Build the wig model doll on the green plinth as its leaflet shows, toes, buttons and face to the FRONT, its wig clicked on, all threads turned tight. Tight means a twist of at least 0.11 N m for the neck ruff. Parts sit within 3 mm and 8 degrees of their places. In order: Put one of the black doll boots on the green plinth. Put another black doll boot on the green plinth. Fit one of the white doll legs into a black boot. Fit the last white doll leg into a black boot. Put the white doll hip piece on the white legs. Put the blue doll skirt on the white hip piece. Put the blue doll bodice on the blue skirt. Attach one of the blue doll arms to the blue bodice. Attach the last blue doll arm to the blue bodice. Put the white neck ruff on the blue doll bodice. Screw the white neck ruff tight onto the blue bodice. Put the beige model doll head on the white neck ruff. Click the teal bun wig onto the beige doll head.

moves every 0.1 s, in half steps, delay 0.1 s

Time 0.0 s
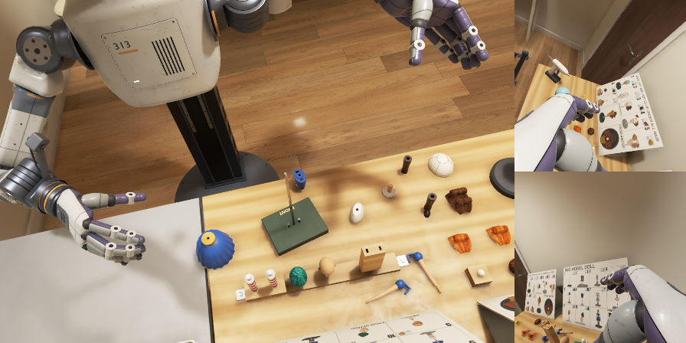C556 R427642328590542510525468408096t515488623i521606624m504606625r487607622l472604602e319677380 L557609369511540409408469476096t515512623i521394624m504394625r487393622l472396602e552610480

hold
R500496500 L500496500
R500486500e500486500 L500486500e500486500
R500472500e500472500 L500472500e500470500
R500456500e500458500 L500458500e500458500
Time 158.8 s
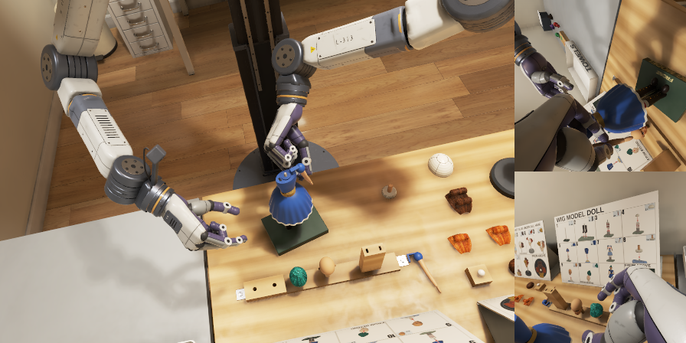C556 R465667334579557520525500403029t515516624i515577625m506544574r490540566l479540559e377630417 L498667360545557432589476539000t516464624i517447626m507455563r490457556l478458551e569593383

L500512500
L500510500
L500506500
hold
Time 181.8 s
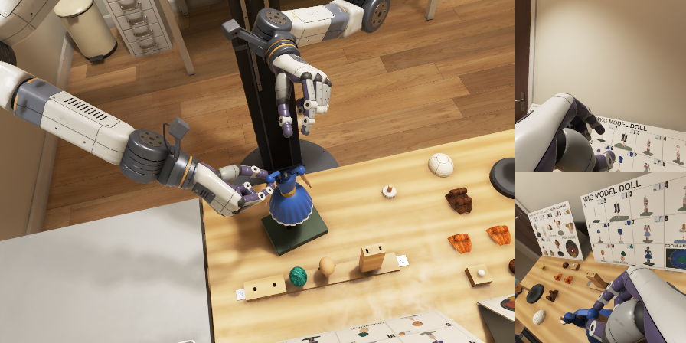C556 R481654348574549546538525411005t515532624i516559625m507545563r490542556l478541551e369589381 L498626357487550414431557544015t515474624i515432626m507456574r490460566l479461559e543648462

R500514500
R500512498
R500514500
R500512500
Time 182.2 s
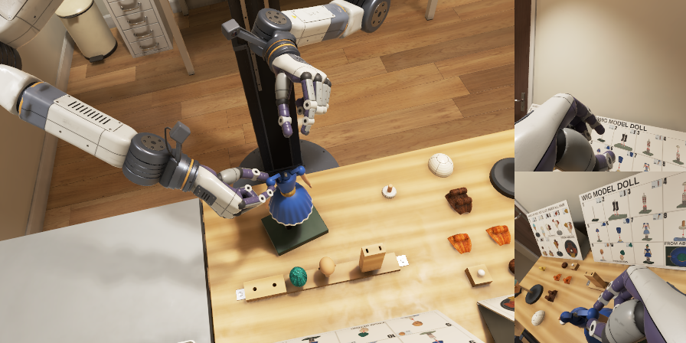C556 R481656348575549545538524411005t515532624i516559625m507545563r490542556l478541551e370592382 L498626357487550414431557544015t515474624i515432626m507456574r490460566l479461559e543648462

R500514500
R500514500
R500514500
R500510500
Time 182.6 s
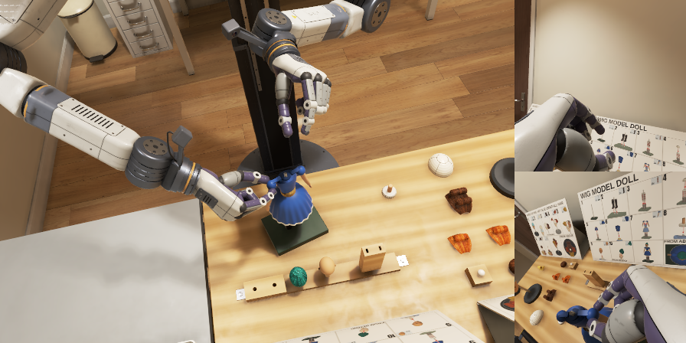C556 R481659348575548545538525411005t515532624i516559625m507545563r490542556l478541551e370594382 L498626357487550414431557544015t515474624i515432626m507456574r490460566l479461559e543648462

hold
hold
Rt501509498r500501500
Rt501504499i501496499
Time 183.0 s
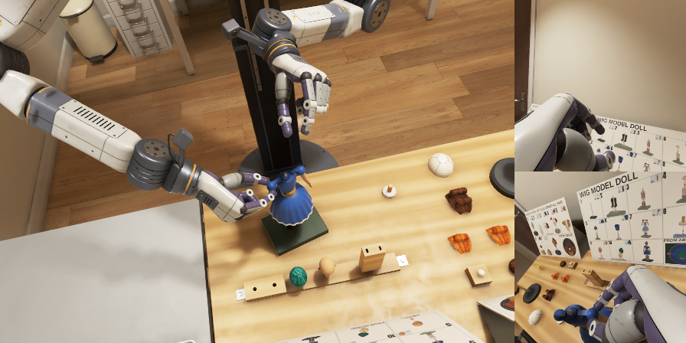C556 R481660348575548545538524411005t516532624i516558625m507545563r490542556l478541551e370595383 L498626357487550414431557544015t515474624i515432626m507456574r490460566l479461559e543648462

Rt500499500i500501500r500499500
Rt500498500i500503500r500499500
Rt499496500i499505500
R500500500t499491500i499511500m500500502r500499502l500499502
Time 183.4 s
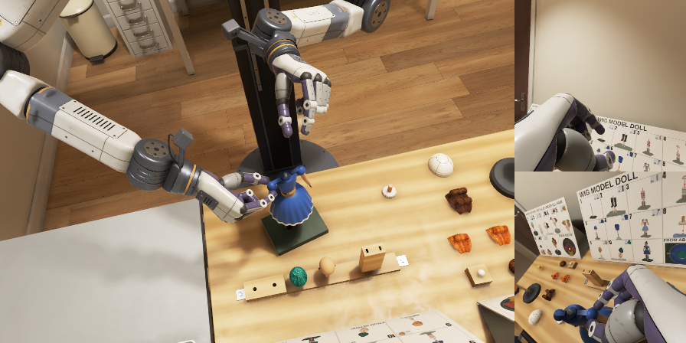C556 R481660348575549545538525411008t516530624i516560625m507545563r490542556l478541551e370595383 L498626357487550414431557544015t515474624i515432626m507456574r490460566l479461559e543648462

Rt499493500m500499507r500499506l501498505
Rt500497500m500499505r500499505l500499504
Rm500500506
R491494494m500500506r500500502l500500502
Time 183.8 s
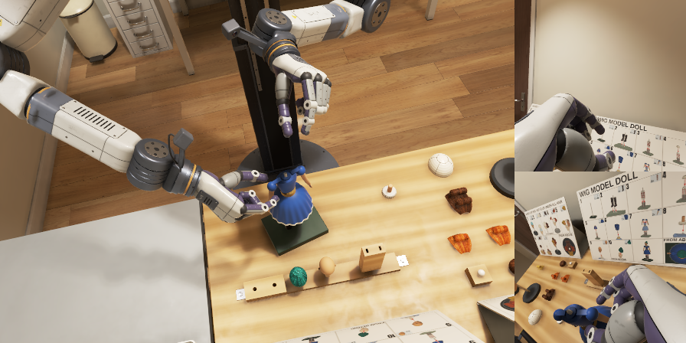C556 R481660348575549545538525411019t515523624i515571625m507544568r490540561l478540555e370595383 L498626357487550414431557544015t515474624i515432626m507456574r490460566l479461559e543648462

R480486489r500500502
R469480481r500500502
R465476480r500500502l501500502
R469478481r500500502
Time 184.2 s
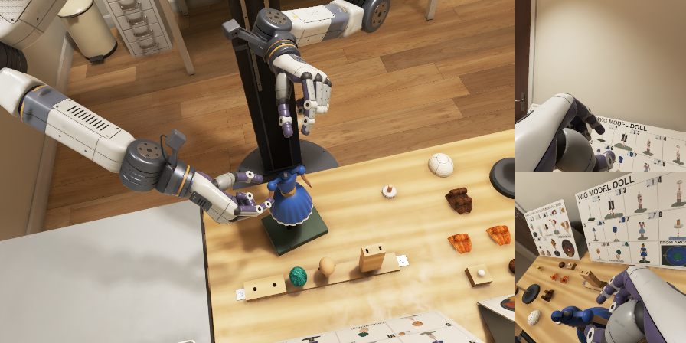C556 R477657346575549545538525411019t515523624i515571625m507544574r490540563l478539557e367594385 L498626357487550414431557544015t515474624i515432626m507456574r490460566l479461559e543648462

R476484484r500500502
R485492492l500500501
R493496495
hold
